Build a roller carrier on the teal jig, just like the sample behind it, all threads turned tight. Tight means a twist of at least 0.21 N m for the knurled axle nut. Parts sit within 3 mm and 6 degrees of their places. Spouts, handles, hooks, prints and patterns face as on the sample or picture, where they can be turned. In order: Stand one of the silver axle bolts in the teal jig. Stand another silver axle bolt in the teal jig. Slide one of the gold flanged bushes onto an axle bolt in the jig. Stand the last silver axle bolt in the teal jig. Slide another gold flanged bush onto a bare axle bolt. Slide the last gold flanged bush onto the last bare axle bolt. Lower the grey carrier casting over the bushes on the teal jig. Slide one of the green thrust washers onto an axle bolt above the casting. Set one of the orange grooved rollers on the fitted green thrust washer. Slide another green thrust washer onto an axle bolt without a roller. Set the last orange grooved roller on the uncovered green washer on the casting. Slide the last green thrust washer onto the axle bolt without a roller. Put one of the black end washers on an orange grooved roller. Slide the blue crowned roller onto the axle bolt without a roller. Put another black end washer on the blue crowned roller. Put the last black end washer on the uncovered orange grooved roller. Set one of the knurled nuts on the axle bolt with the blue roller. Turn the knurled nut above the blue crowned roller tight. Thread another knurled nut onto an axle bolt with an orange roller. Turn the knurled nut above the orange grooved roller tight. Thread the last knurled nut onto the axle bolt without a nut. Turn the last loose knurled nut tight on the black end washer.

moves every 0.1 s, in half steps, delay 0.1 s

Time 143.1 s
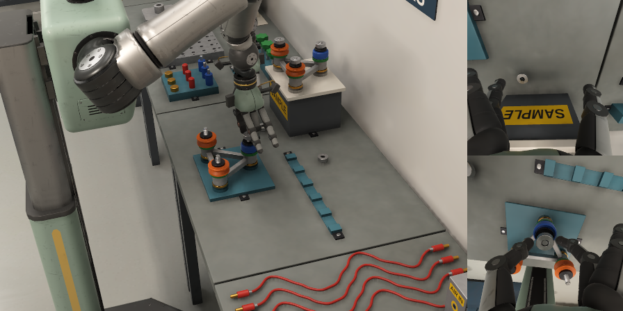C535 R497742625500600500556500417037t500471645i523603629m500526647r477601631e502615571 L498748691500600500487500599126t500576645i523398629m500426647r477398630e445638726

R499500498499388498500t500505500m500495500e499502503
R499500498500396500500e501504502
R499498498500438500500t500505500m500495500
R498498497500478500500t500505500m500495500
R498498497t500502500m500498500
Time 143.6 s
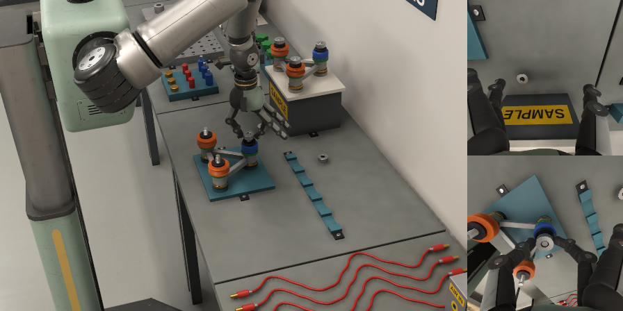C535 R497742625500600500599500483028t500476645i523602629m500521647r477600631e502615571 L498748691500600500487500599126t500576645i523398629m500426647r477398630e445638726

Rt500504499i500499501m500493498r500502498
R498498497500508500500t500509497i500494505m500485494r500499501
R498500497500546500500t500514495m500477491r500496504
R498498497502586499500i500494505m500478491r500493505
R498498497502606499500t500515495i500494505m500478491r500493505
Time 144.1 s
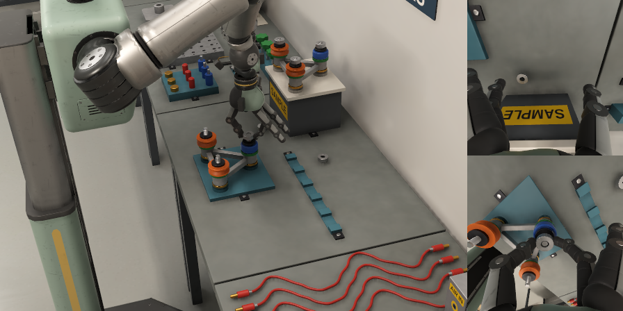C535 R497742625500600500592500461024t500478645i523598633m500519646r477597634e503616571 L498749691500600500487500599126t500576645i523398629m500426647r477398630e445638726

R497498495501608502500i500494505r500493505
R497498495501610502500i500493505r500493504
R498498497500608500500r500493504
R498498497500606500500r500494504
R496498498502608499500i500497502r500493504
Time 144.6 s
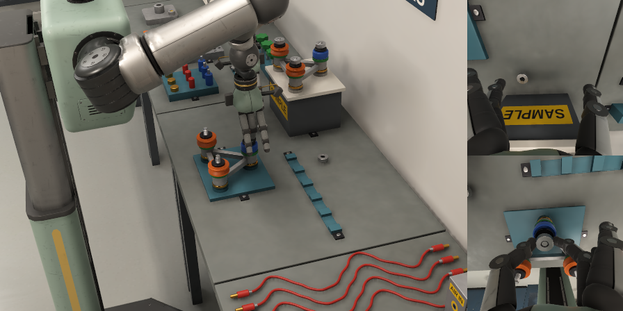C535 R497742625500600500516500401023t500478645i523589640m500519646r477586641e509625565 L498748691500600500487500599126t500576645i523398629m500426647r477398630e445638726

R496498498502608499500i500496502r500495503e511526491
R496498498501608502500r500498501
R497498499501608502500
R497498499500608500500i500497502r500499500
R497498499500608500500i500496502e507526496
